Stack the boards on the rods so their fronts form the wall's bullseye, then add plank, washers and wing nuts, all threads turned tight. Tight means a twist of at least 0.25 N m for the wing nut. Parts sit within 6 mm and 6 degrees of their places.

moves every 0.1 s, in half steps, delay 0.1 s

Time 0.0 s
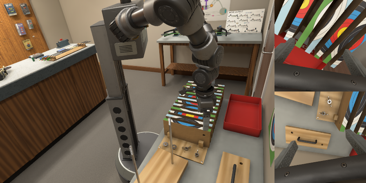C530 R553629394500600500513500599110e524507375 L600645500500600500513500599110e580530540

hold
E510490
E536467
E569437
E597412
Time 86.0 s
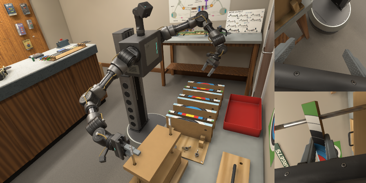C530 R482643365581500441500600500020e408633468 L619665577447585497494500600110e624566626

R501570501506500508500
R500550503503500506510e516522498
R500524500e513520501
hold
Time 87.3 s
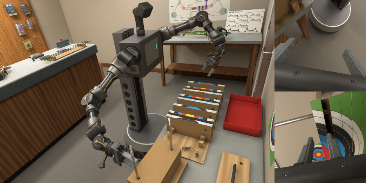C530 R475657373580507441494600504030e402638478 L619665577447585497494500600110e624566626

R565430577499492510500
R582434582496484518500e475464506
R589446589493476527500e483454489
R593466594493470533500
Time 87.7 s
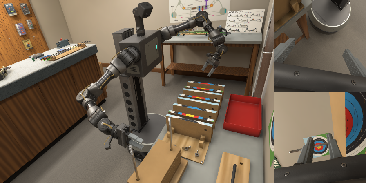C530 R489644389583514446485599502030e396631480 L619665577447585497494500600110e624566626

R595486595493470535500
R599498599492470537500e514440452
R599506599492468537500e525442443
R596508596492468537500e542440432
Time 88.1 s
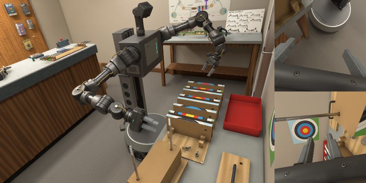C530 R505641406587530461464593493030e397622474 L619665577447585497494500600110e624566626

R595512598492470537500e554434424
R596512599492470537500e570426417
R596514599495470537500e589416411
R595512598493470538500
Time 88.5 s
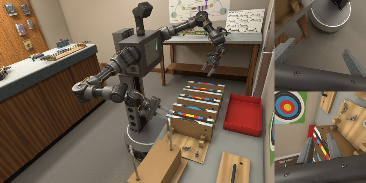C530 R525643426583550476445581478030e407609459 L619665577447585497494500600110e624566626

R592510595493470538500
R592512598493468538500
R593510596492468537500
R590510596492470537500
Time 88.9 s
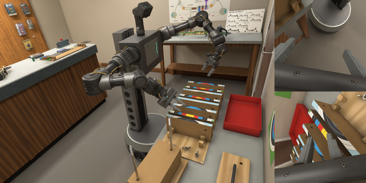C530 R546646448569572491431560460030e443584440 L619665577447585497494500600110e624566626

R590510596492470537500
R590510596492470537500
R590508596492470537500
R589508595493470535500
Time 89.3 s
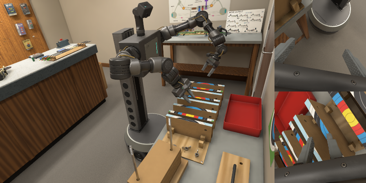C530 R564648467549587499429539442030e483568441 L619665577447585497494500600110e624566626

R587508594495470537500e682450577
R587506594492470537500
R589504592492470537500
R587506594492470537500
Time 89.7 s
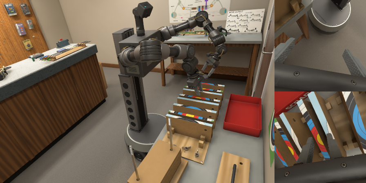C530 R582650485524597502435518426030e519560459 L619665577447585497494500600110e624566626

R587508591492472534500
R583518587493478527500
R575530575496486516500
R553544552497492509500
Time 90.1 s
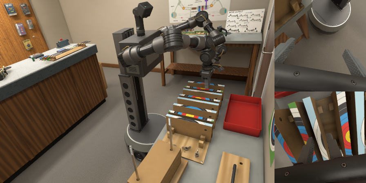C530 R598652501504600501446503416030e540561480 L620665577447585497494500600110e624566626

R530546526e536532546
R511532508
hold
hold
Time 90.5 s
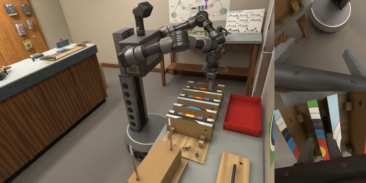C530 R606660509499600500449500414030e550567492 L620665577447585497494500600110e624566626

hold
hold
hold
hold
R500502497
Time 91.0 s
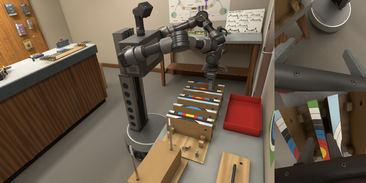C530 R606660509500600500449500414030e550567492 L620665577447585497494500600110e624566626

hold
hold
R499500499
hold
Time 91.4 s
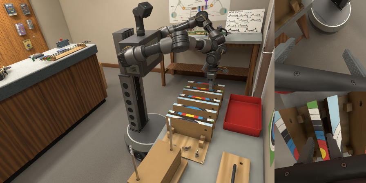C530 R606660508500600500449500414030e550568491 L620665577447585497494500600110e624566626

hold
R500526500
R500552500
R500558500
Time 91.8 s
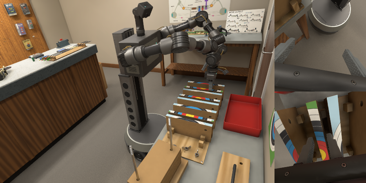C530 R605665508500600500449500414030e550571491 L619665577447585497494500600110e624566626

R501540499
R500520500
hold
hold
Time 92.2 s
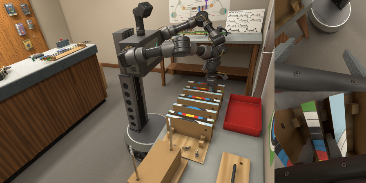C530 R606671508500600500449500414030e551575491 L620665577447585497494500600110e624566626

hold
R500500500500500500470
hold
hold
hold
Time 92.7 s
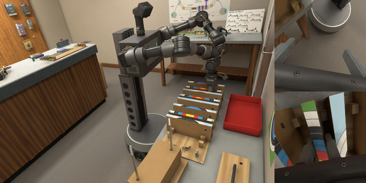C530 R606671508500600500449500414020e551575491 L619665577447585497494500600110e624566626

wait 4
R500470500
R500438500
R500400500
R497380500
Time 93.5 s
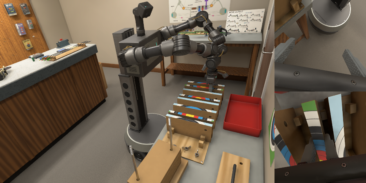C530 R606663508500600500449500414020e549568491 L620665577447585497494500600110e624566626

R500366500503500500500
R496366499504502499500
R477382483517508491500e437432450
R453406465529516481500e398454384
